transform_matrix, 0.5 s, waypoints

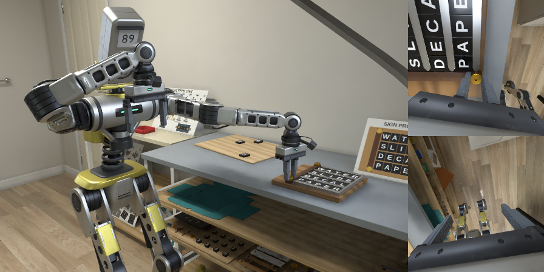R 386 -120 307, 0 0 -100, 0 -100 0, 110. L 577 369 48, 0 0 -100, -22 -97 0, 24. Base. Camera 1221 -723 519, -69 69 -24, 71 70 -4
right matrix: 1.000 -0.001 0.000 0.386 -0.001 -1.000 0.001 -0.120 0.000 -0.001 -1.000 0.307; gripper: 0.110
left matrix: 0.974 -0.225 0.000 0.577 -0.225 -0.974 0.000 0.369 0.000 0.000 -1.000 0.048; gripper: 0.024
base: 0.000 0.000 0.000

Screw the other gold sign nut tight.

right matrix: 1.000 -0.001 0.000 0.386 -0.001 -1.000 0.000 -0.120 0.000 0.000 -1.000 0.307
left matrix: 0.288 -0.958 -0.001 0.577 -0.958 -0.288 0.000 0.370 0.000 0.001 -1.000 0.048; gripper: 0.013
